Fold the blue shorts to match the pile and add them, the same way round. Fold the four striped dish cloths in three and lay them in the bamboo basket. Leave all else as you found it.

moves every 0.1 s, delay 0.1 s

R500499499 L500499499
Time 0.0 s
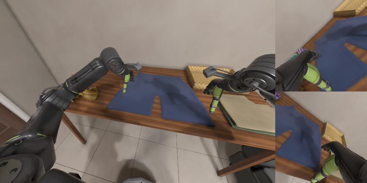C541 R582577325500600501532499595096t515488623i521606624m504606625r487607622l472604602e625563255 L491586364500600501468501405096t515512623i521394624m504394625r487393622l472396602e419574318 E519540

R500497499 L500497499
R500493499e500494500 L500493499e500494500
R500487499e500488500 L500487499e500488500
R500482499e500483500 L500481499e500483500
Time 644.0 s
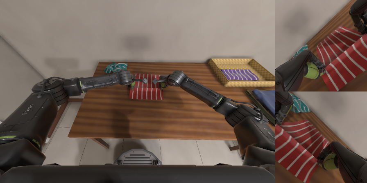C552 R546633364500600503489497599000t515539625i521551626m505550626r487547622l473549609e605590285 L495634365499600503486503401000t515463625i520450625m504452625r487453622l472451609e423575305 E500552

R498475501503499500500 L499475501503501500500e495486502
R497470503503499500500 L499470502503501500500
R496470503503499500500 L498469503503501500500
R496469504504499500500 L498470504504501500500
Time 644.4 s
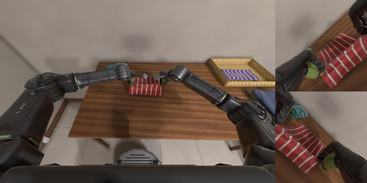C552 R545623366500600507488493599000t515539625i521551626m505550626r487547622l473549609e606587287 L495623366500600507484507402000t515463625i520450625m504452625r487453622l472451609e421570306 E500552

R496469504504499500500 L498470505504501500500
R496470505504499500500 L497470505504501499500
R496470506505499500500e499488508 L496469506505500499500e496485501
R495470507505500500500 L495470507505500500500
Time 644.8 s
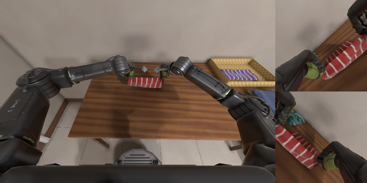C552 R544610368500599513486487598000t515539625i521551626m505550626r487547622l473549609e606583289 L494610369501599514483513402000t515463625i520450625m504452625r487453622l472451609e419565306 E500552

R496470508505500500500 L495471507504500500500
R495470509505500500500 L495471508504500500500
R496471509505500500500 L495470509505500500500
R496471508505500500500 L496470509505500500500
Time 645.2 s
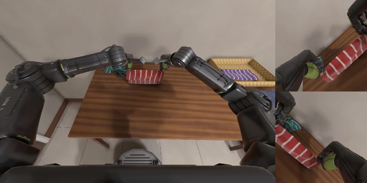C552 R542598372500598521486479597000t515539625i521551626m505550626r487547622l473549609e604578293 L492598373501598520483520403000t515463625i520450625m504452625r487453622l472451609e417559306 E500552

R496470508505499500500 L496470508505500500500
R496470509505500499500 L496471508506500500500e498485500
R496471509505500499500 L496471509506500500500e499487500
R496471509505500500500 L496472509505500500500e500490501
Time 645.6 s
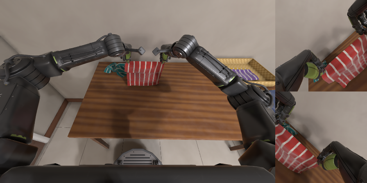C552 R541585377501596528486473595000t515539625i521551626m505550626r487547622l473549609e602574296 L490585377501596528483528405000t515463625i520450625m504452625r487453622l472451609e416553306 E500552

R496471510506500500500 L496471510505500500500e500490500
R497473510505500500500 L496473510505500500500e501489500
R497474509505500500500 L497474509505500500500
R497481506504500500500 L497481506504500500500
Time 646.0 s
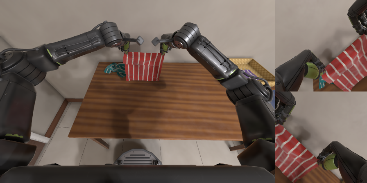C552 R539573381501594535486466593000t515539625i521551626m505550626r487547622l473549609e599569299 L489574382501594535483534408000t515463625i520450625m504452625r487453622l472451609e416548306 E500552

R498486504e497492503 L498485504
R499493501501500500500
hold
R500500499 L500500499
